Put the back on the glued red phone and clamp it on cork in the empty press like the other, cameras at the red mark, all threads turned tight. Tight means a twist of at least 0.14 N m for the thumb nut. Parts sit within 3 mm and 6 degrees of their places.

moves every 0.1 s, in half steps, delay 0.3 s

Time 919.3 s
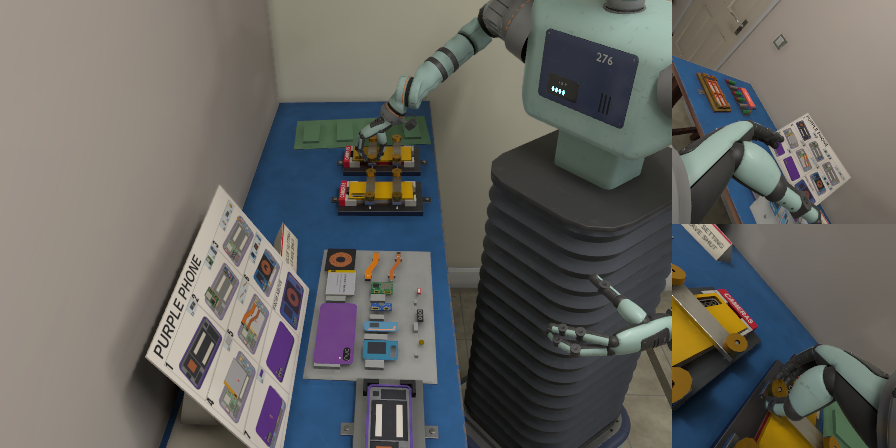C536 R511704599500600500400500504019t513524604i520555605m505556605e591626632 L570645394431494572570471565081t513510603i518411604m503411605e679607391

R498498502500558500500
R498498502500536500500t507526490
hold
Rt511526489
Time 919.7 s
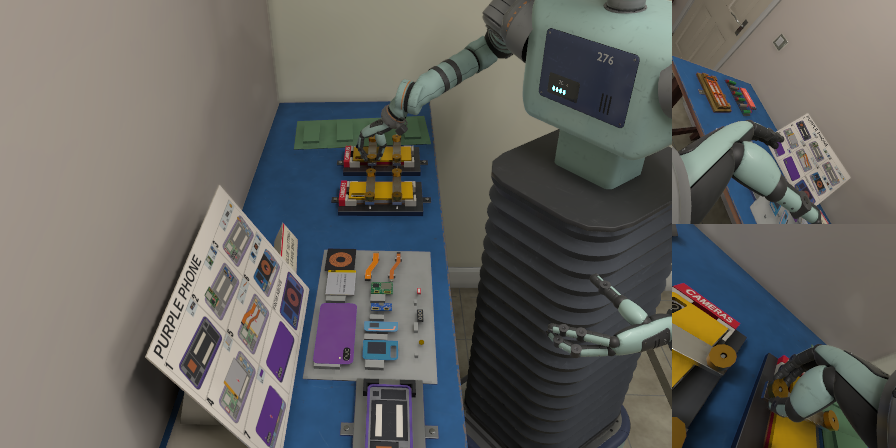C536 R511704599500600499408500540017t508525604i520554605m506556604e595638626 L570645393431494572570471565081t513510603i518411604m503411605e679607391

hold
R501498504500504498500t512527489
R499498504500518498500
R500498502500530500500
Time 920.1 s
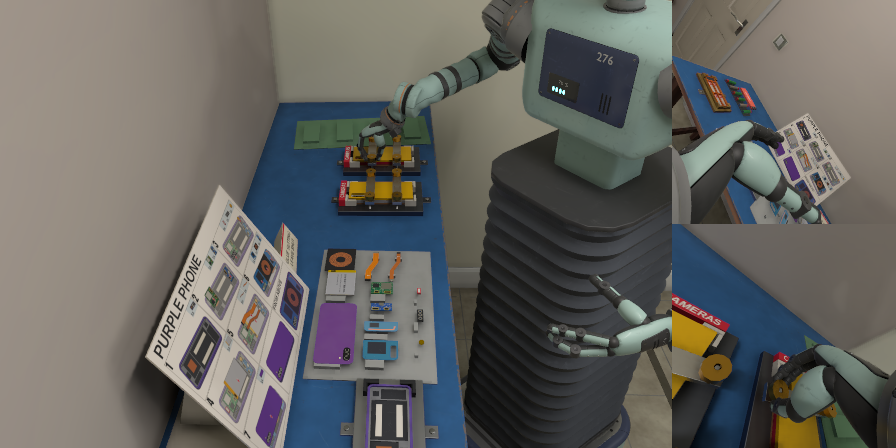C536 R511704599500600499413500549017t507525604i521553605m506556605e596644622 L570645393431494572570471565081t513510603i518411604m503411605e679607391

R500498502500524500500t513527489
hold
Rt516527489m498487495
hold
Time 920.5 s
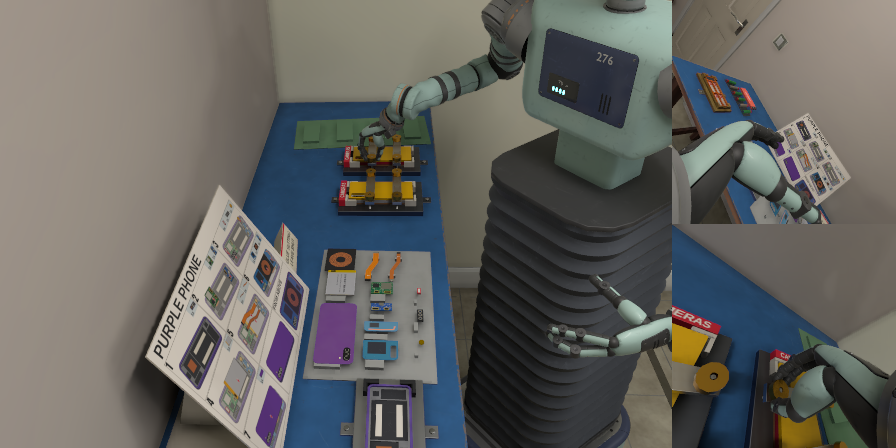C536 R511704599500600499420500561017t506525603i521553605m506556605e596649618 L570645393431494572570471565081t513510603i518411604m503411605e679607391

Rt513521493i498491497m499490496
Rt504507498i499496499m500498499
Rt498500500i500499500m501503501
Rt498499500i500500499
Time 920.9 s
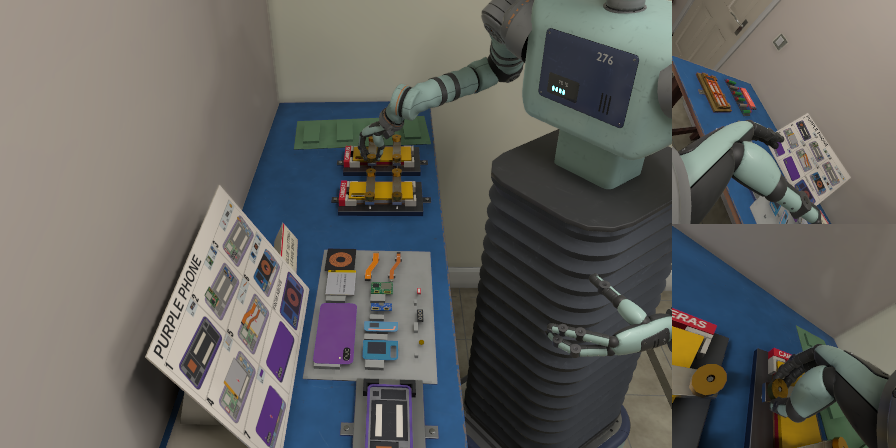C536 R511704600500600500422500562016t508525604i521554605m505554604e596650617 L570645394431494572571471565081t513510603i518411604m503411605e679607391

R498498500t499498500i500501500m501503500
R500496500t500498500i500502500m501503500
R500492500t502493500i500506500m501506500
R500482502t504493500i499506500m500506500
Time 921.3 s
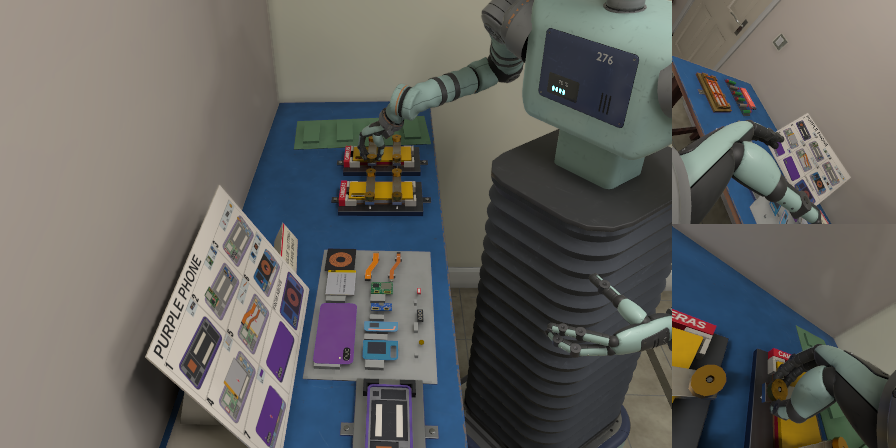C536 R511704599500600499422500562020t505523604i521555605m506557605e596650617 L570645394431494572570471565081t513510603i518411604m503411605e679607391

R501470508500498500500t505495500m499503500
R501454527500492500500t505498500m499500500e507458532
R503444549502486500500e512430547
R507458576500484500500e523420545
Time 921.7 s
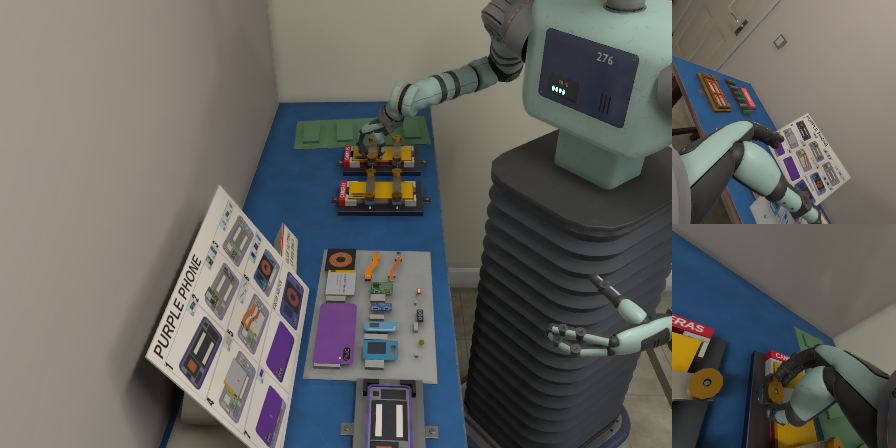C536 R511701600500600499422500562032t508517604i521561605m507563605e596650617 L570645394431494572570471565081t513510603i518411604m503411605e679607391

R508478595500486500500e528424535
R507490589500490500500e525448519
R504496570500492500500e524484500
R503502543502494500500e518508491
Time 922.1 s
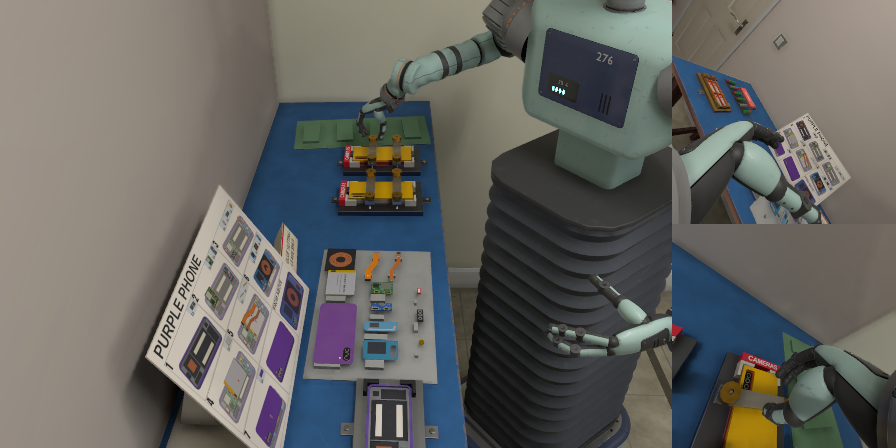C536 R512692613500600500416500554033t512516604i520562605m506562605e600637625 L570645393431494572570471565081t513510603i518411604m503411605e679607391

R500510520502494500500e512516490
R501528506500492500500e507530483
R500546500500492500500
R498548498
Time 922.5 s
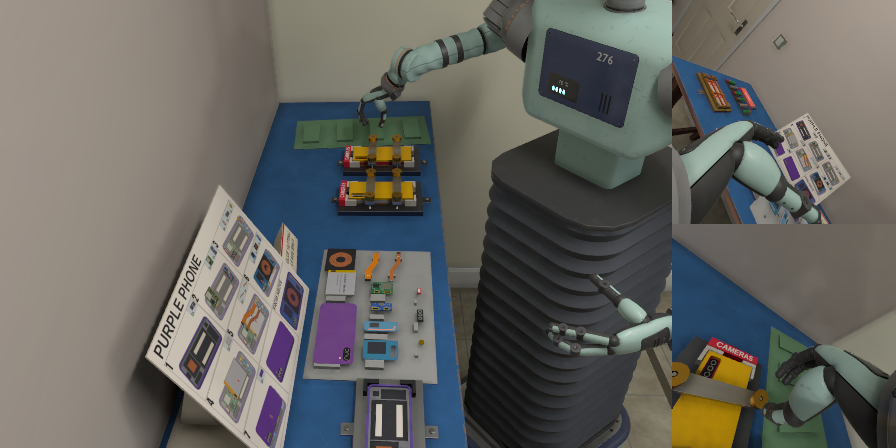C536 R513692626500600500413500549033t512516604i520562605m506562605e604631627 L570644394431494572570471565081t513510603i518411604m503411605e679607391

R500538500500498500500
R500520500
hold
hold
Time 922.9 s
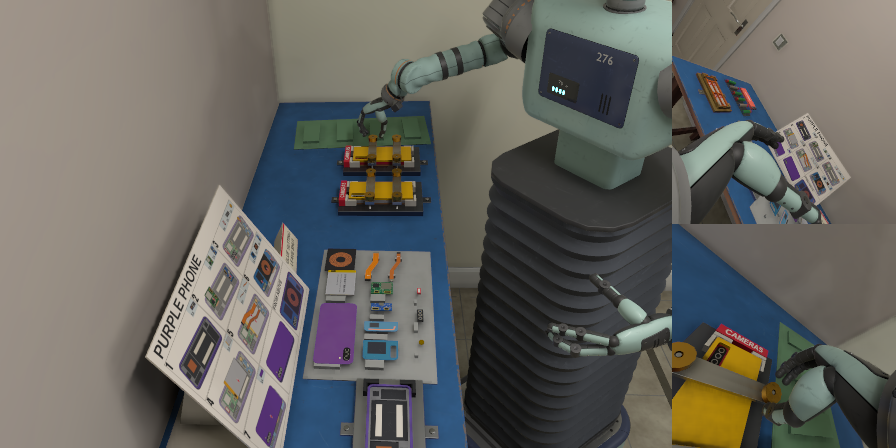C536 R513701626500600500411500545033t512516604i520562605m506562605e605637624 L570644394431494572570471565081t513510603i518411604m503411605e679607391

hold
R500500500t501505500i500495500m500495500
R500500500502500500500t501511500i500490500m500489500
Rt501509500i500492500m500492500
Rt501506499i499498499m499498499
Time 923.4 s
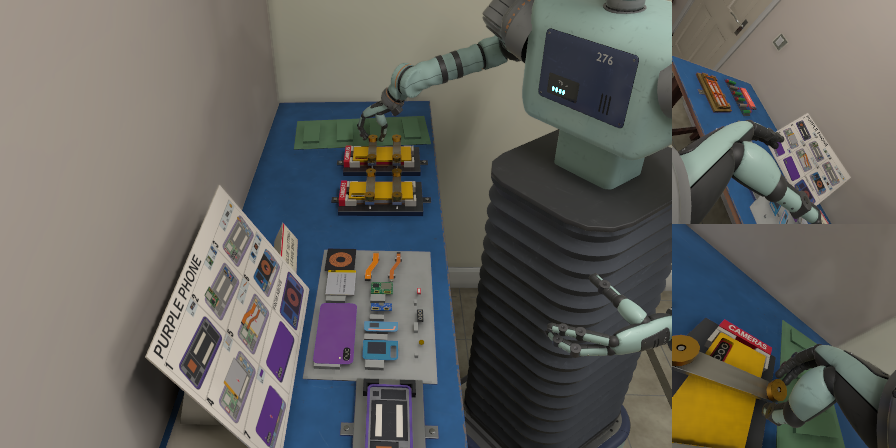C536 R513703626500600500410500544033t512516604i520562605m506562605e605638623 L570644394431494572570471565081t513510603i518411604m503411605e679607391

Rt501514496i498495498m499495497
R500500500500502500500t503524491i498490497m499490495
R498498500500520500500t503524490i498489496m500489495
R498498500500540500500t503525490i498486496m500488495
R498498500500550502500m499487495
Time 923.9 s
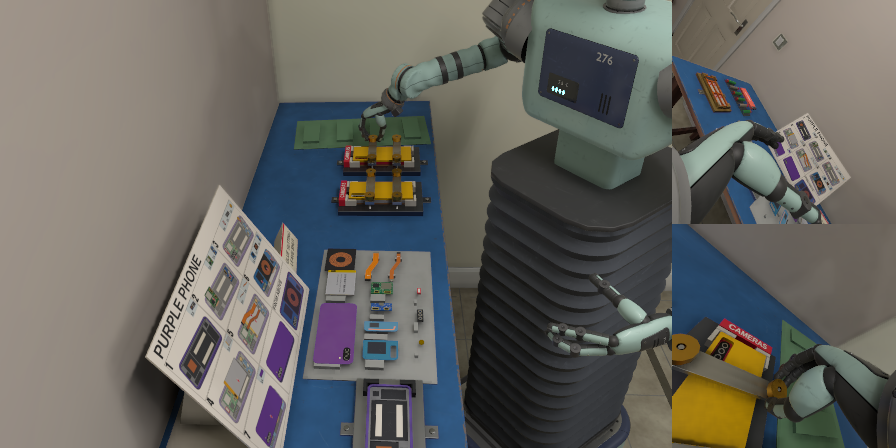C536 R513703626500600500410500544020t513523604i520556605m505556605e605639623 L570644394431494572570471565081t513510603i518411604m503411605e679607391

R498498502500552500500t506524490
R498498500500550500500t508525490
R500498500500546500500
R500498502500530498500
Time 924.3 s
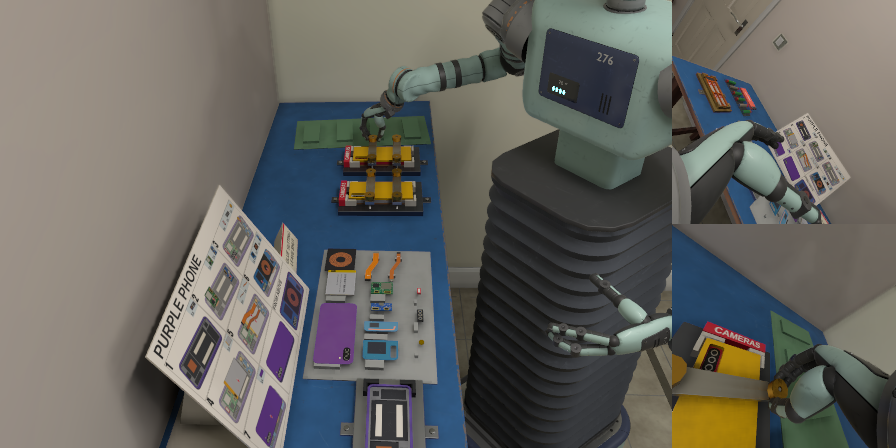C536 R513703626499600500424500565018t509525603i520555605m506555604e604648616 L570644394431494572570471565081t513510603i518411604m503411605e679607391

Rt511525490
hold
hold
Rt506513496i499494498m500494497
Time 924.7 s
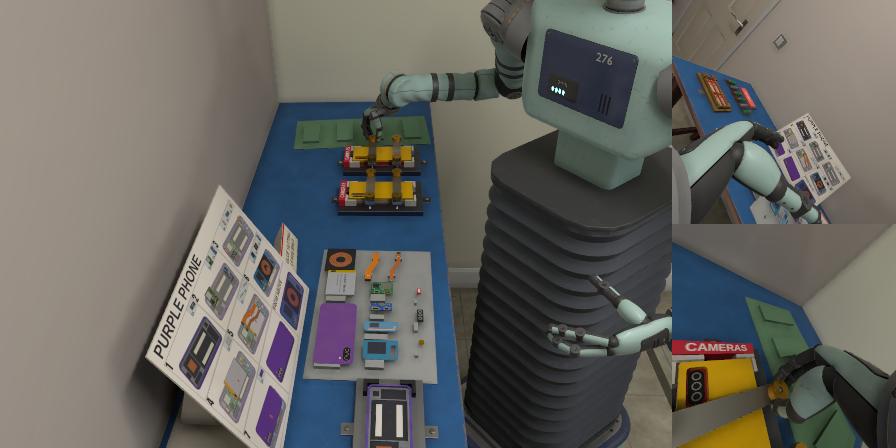C536 R513703626500600500448500585017t507525603i520553605m504555605e600658608 L570645393431494572570471565081t513510603i518411604m503411605e679607391

R502500502t499500500i500499500m500499500
Rt500499500i500501500m500501500
R502498502t500499500i499502500m500502500
R502496500t501498500i499502500m500502500
R502494500t501498500i499502500m500503500
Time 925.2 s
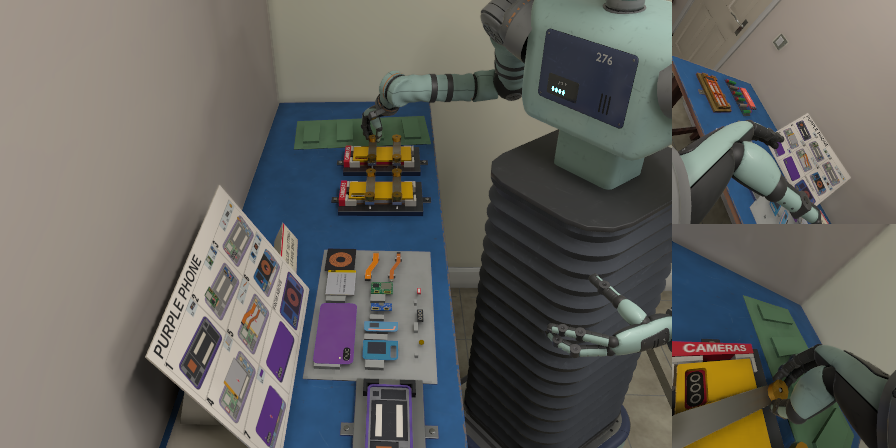C536 R513703626500600500448500586018t506524603i521554605m505555605e600658608 L570645393431494572570471565081t513510603i518411604m503411605e679607391

R504486501t503494500i500506500m500505500
R513480498t504495501i500507500
R535478496t505496501i500505500
R555480498i500501500m501501500e557478498
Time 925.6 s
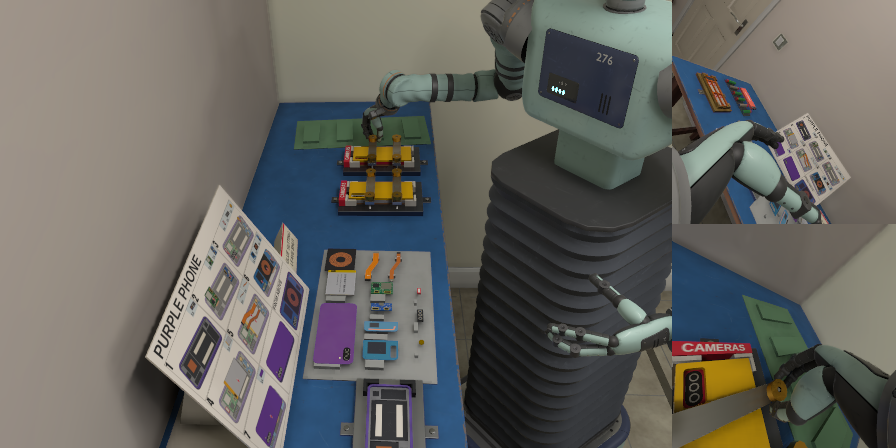C536 R513703626500600500449500586023t506522603i520557605m505558605e600658608 L570644394431494572570471565081t513510603i518411604m503411605e679607391

R558488496500494500500e562468503
R549496497500484500500t501500500
R537498498500470500500t501500500
R523500498500458500500
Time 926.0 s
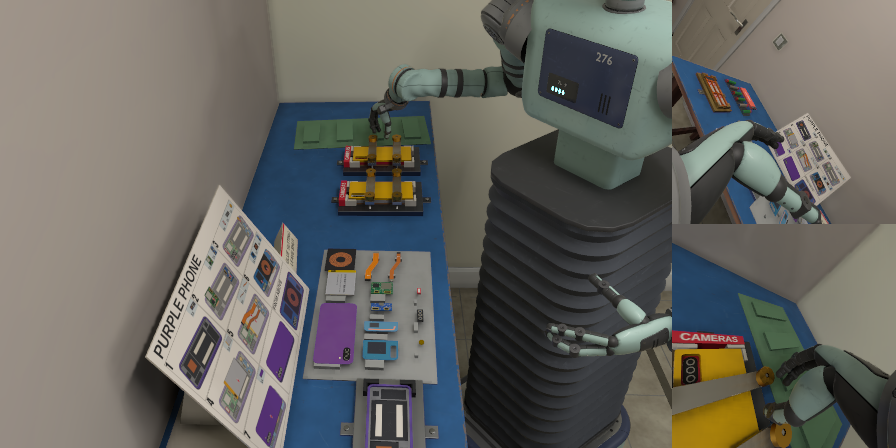C536 R520699626500600500449500586033t511516604i520563605m505562605e607655608 L570645394431494572570471565081t513510603i518411604m503411605e679607391

R510504500498460500500
R504508503498466500500
R500516502498478500500
R498522500500490500500
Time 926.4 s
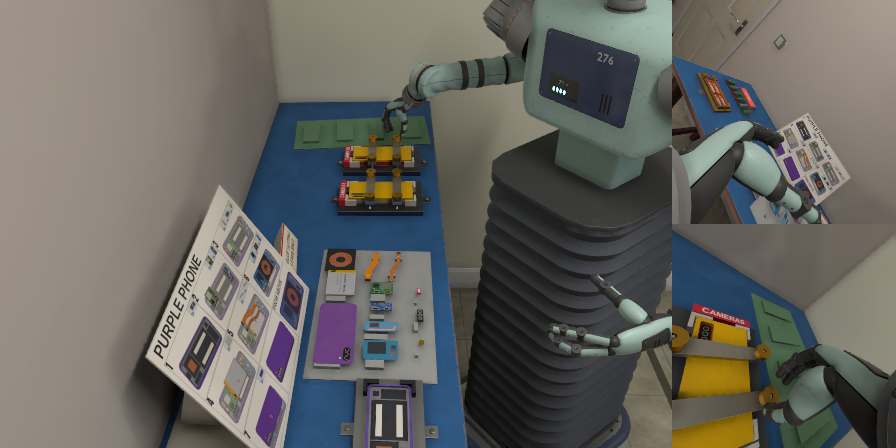C536 R529699625500600501431499573033t512516604i520562605m506562605e619645611 L570644393431494572571471565081t513510603i518411604m503411605e679607391

R498514500500496500500
hold
R498498500
hold
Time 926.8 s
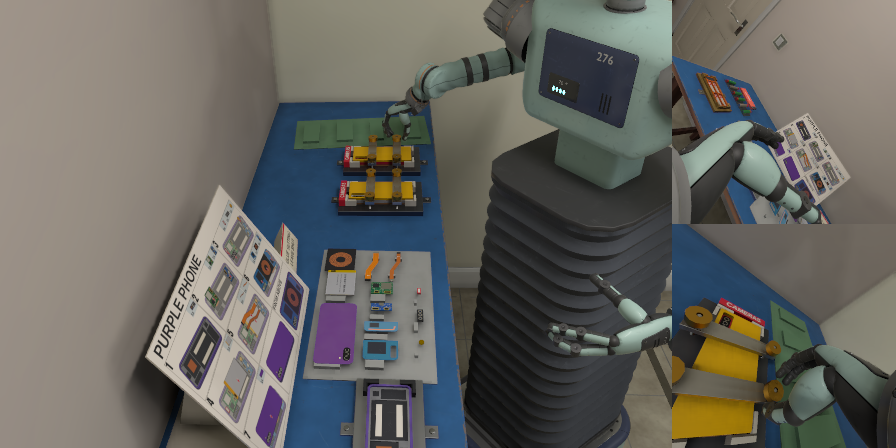C536 R530702625500600500420500559033t512516604i520562605m506562605e620640614 L570644394431494572570471565081t513510603i518411604m503411605e679607391

Rt500503500i500498500m500498500
R498500500t500508500i500492500m500492500
Rt500507500m500494500
R498500500t501507498i500497499m500497499
Rt502516495i499494498m499494497
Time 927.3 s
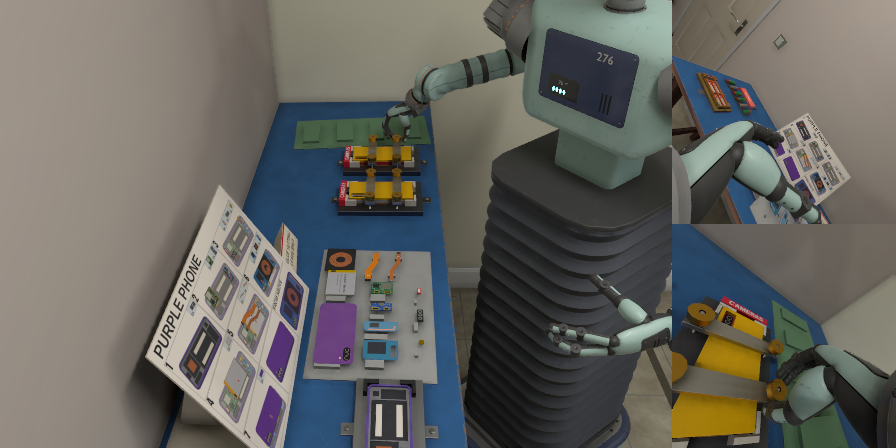C536 R529703625500600500419500559031t513518604i520561605m506561605e620640614 L570644394431494572570471565081t513510603i518411604m503411605e679607391

Rt503525490i498489496m499489495
R498498502500504500500t502525491i498488497m499488496
R498498502500522500500
R498498502500540500500
R498498502500548500500t503525490
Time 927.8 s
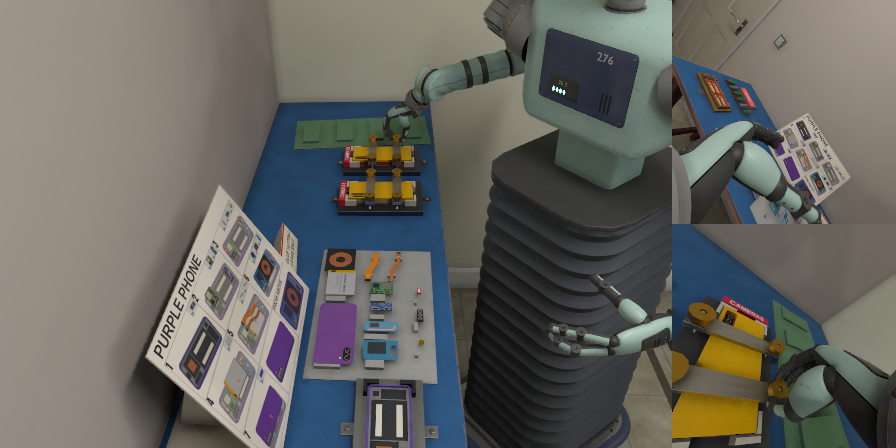C536 R529704625500600500419500559019t513524603i520555604m505556604e620640614 L570644394431494572570471565081t513510603i518411604m503411605e679607391

R498498502500550498500e477558457
R500498502500550498500
R500498502500548500500e470546464
R502498502502530500500t510524490
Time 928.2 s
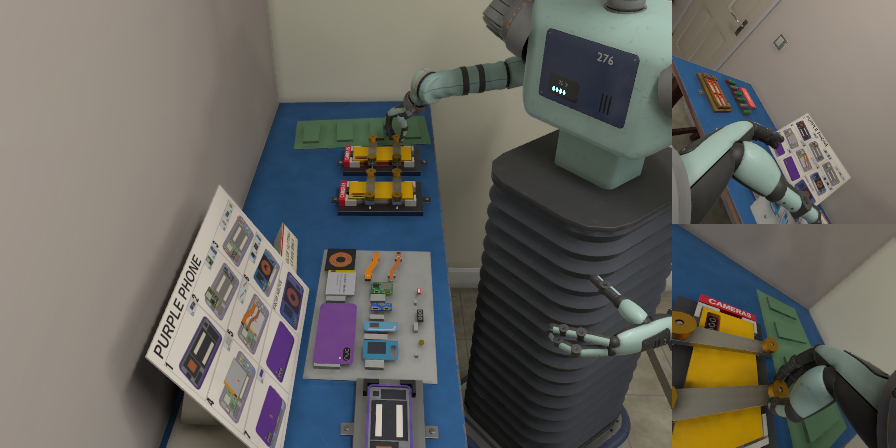C536 R529703625499600499437500578018t510524604i520554605m505555604e618650607 L570645393431494572570471565081t513510603i518411604m503411605e679607391

hold
R502498502500502498500t513524491m500488495
R502498502
hold
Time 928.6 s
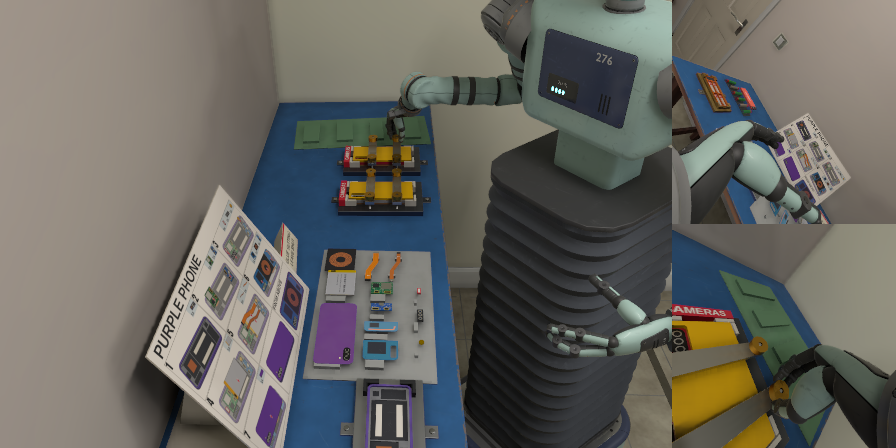C536 R529703625499600500464500593017t505525603i520553605m505556605e613659600 L570645393431494572570471565081t513510603i518411604m503411605e679607391

Rt509519494i498491497m500492497
Rt502507498i499497499m500498499
R496500499t499500500i500501500m500501500
Rt499499500m500502500
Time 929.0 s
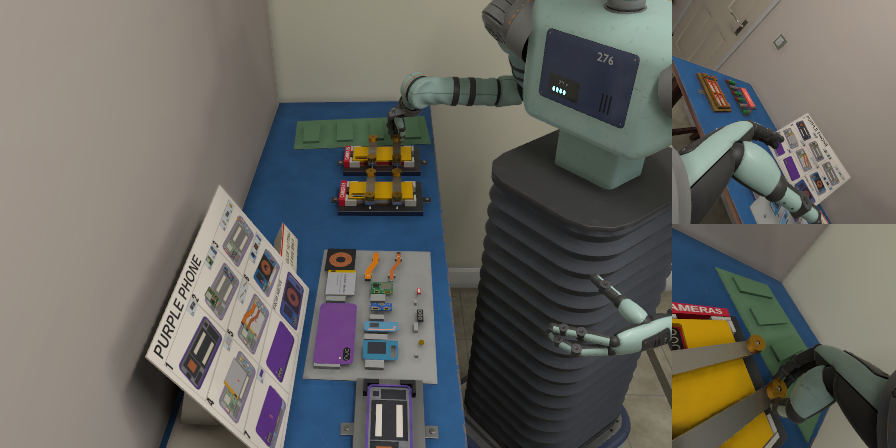C536 R530703625500600500465500594017t508525603i520555605m505554604e612659600 L570644394431494572571471565081t513510603i518411604m503411605e679607391

R498498500t500498500i500502500m500502500
R498496502t501498500i500502500m500502500
R498494502t502493500i500506500m500506500
R500486500t505487500i500511500m500511500
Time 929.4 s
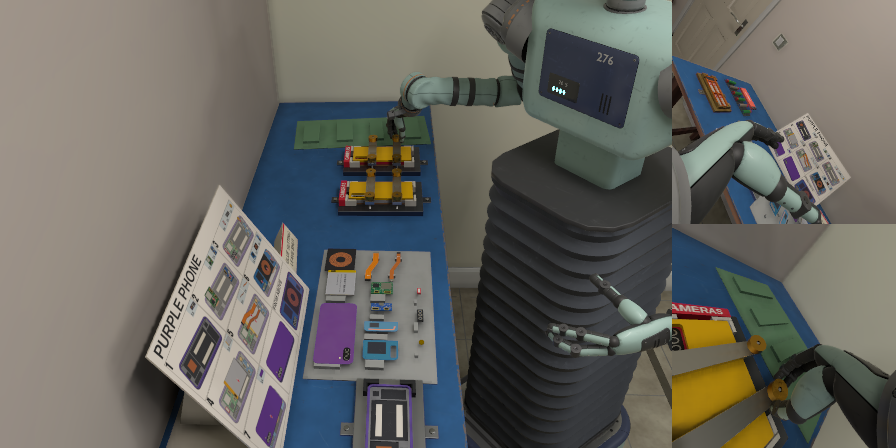C536 R529703625500600500465500594021t506523604i520556605m505556604e612659600 L570645394431494572570471565081t513510603i518411604m503411605e679607391

R500476500t505486500i500512500m500512500
R497456504t504491501m500508501e496494511
R492438509e489492518
R479432525
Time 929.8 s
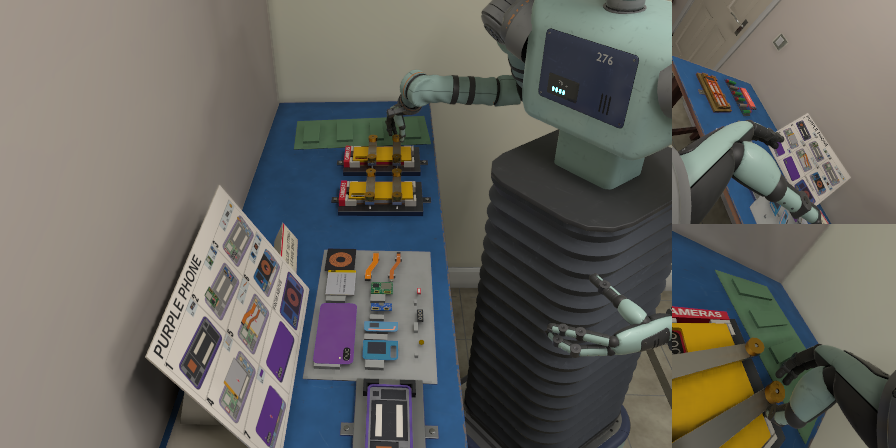C536 R529701625500600500465500594038t509514604i520564605m505565605e612659600 L570645394431494572570471565081t513510603i518411604m503411605e679607391

R466434543
R461444550
R463454548
R471466538
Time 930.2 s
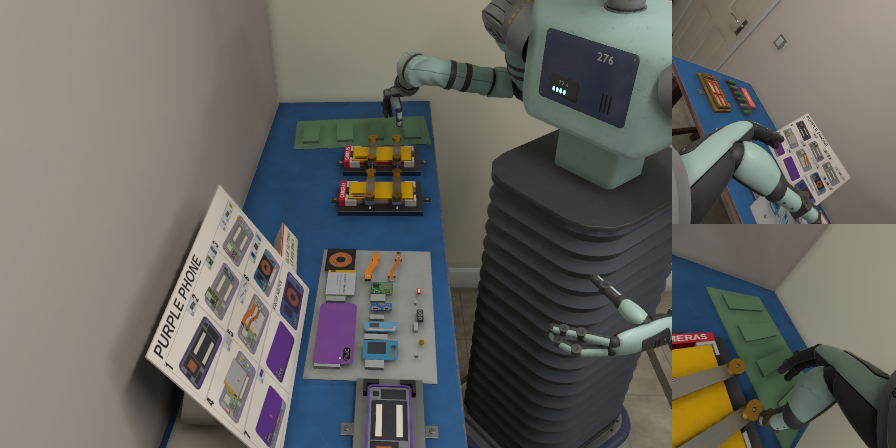C536 R526688629500600500465500594050t512508605i520570605m505570606e609658603 L570645393431494572570471565081t513510603i518411604m503411605e679607391

R482478523
R492488511
Re501494508
R500496500
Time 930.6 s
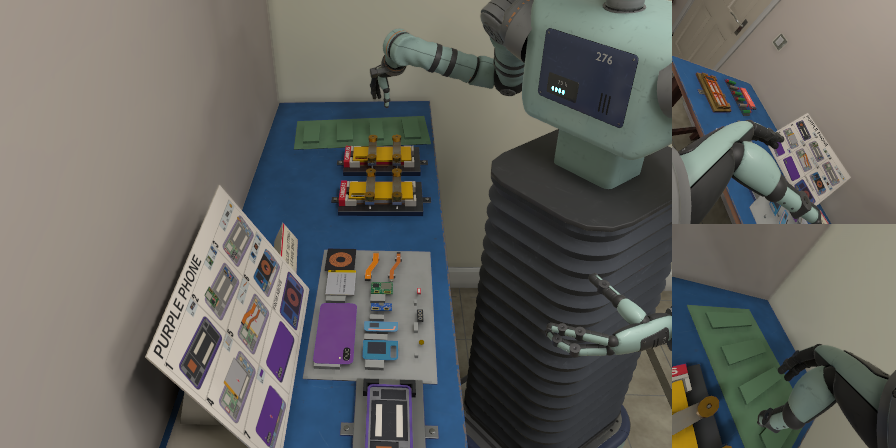C536 R519680638500600500465500594050t512508605i520570605m505570606e600656610 L570644394431494572570471565081t513510603i518411604m503411605e679607391

hold
hold
hold
hold
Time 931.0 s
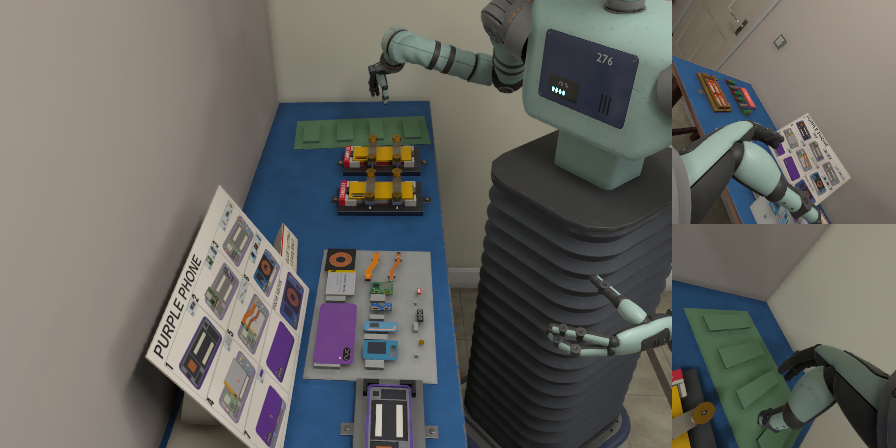C536 R519679639500600500465500594050t512508605i520570605m505570606e599655612 L570645394431494572570471565081t513510603i518411604m503411605e679607391

hold
hold
hold
hold
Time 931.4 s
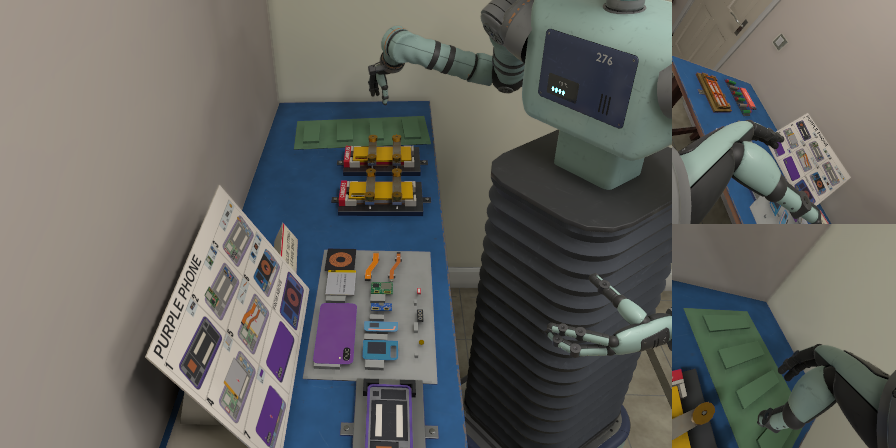C536 R518679639500600500465500594050t512508605i520570605m505570606e599655612 L570644394431494572570471565081t513510603i518411604m503411605e679607391

hold
hold
hold
hold
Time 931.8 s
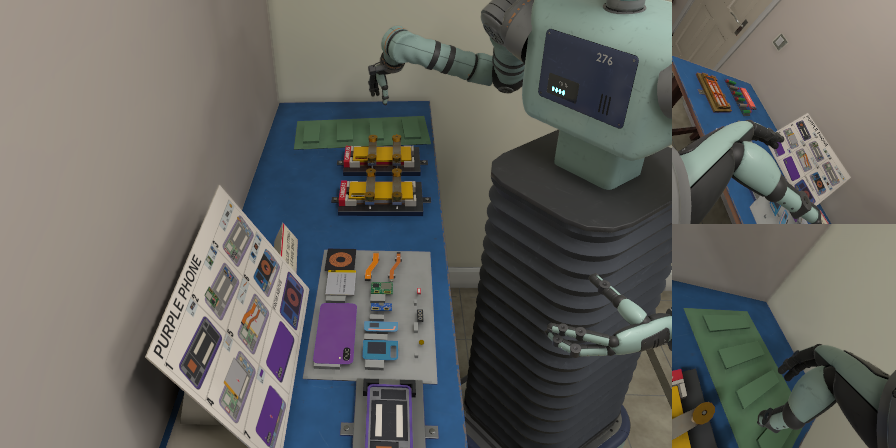C536 R519679639500600500465500594050t512508605i520570605m505570606e599655612 L570645394431494572570471565081t513510603i518411604m503411605e679607391

done
